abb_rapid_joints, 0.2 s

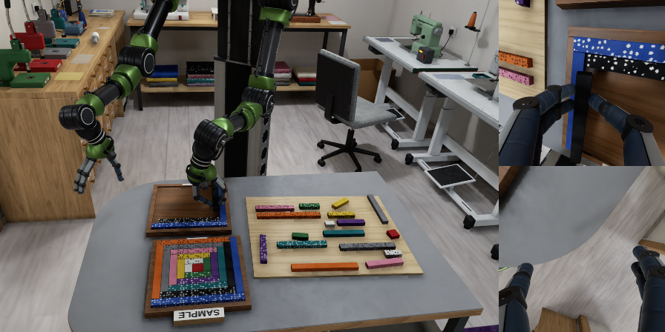R joints -9 45 40 14 -110 22, 685 -99 97, 20 2 -98, 96 -22 19, 126, tips 0 -75 146, 12 74 147, -12 74 147. L joints 2 15 85 16 -88 123, 554 247 65, -19 30 -94, 52 -78 -35, 15, tips 0 16 145, 12 -15 147, -12 -15 147. Torso joints 732. Base. Camera 1437 773 828, -77 -36 -52, -45 89 4
T_ROB_R: MoveAbsJ [-9.2,45.4,39.7,14.2,-110.3,22.4], vmax, fine, tool0;
T_ROB_R: g_MoveTo 126.1;
T_ROB_R: Set_thumb [0.0,-74.9,145.6];
T_ROB_R: Set_index [11.5,73.6,146.7];
T_ROB_R: Set_middle [-11.5,73.6,146.7];
T_ROB_L: MoveAbsJ [1.8,14.7,84.9,16.1,-88.5,122.9], vmax, fine, tool0;
T_ROB_L: g_MoveTo 14.9;
T_ROB_L: Set_thumb [0.0,16.5,145.1];
T_ROB_L: Set_index [11.5,-15.5,146.5];
T_ROB_L: Set_middle [-11.5,-15.5,147.1];
Set_torso [732.5];
Set_base [0.0,0.0,0.0];

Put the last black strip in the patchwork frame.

T_ROB_L: MoveAbsJ [1.2,14.9,84.4,16.3,-88.6,122.4], vmax, fine, tool0;
T_ROB_L: g_MoveTo 0.6;
T_ROB_L: Set_thumb [0.0,8.1,142.1];
T_ROB_L: Set_index [11.5,-8.3,143.9];
T_ROB_L: Set_middle [-11.5,-7.4,144.2];
Set_base [0.1,0.0,0.0];
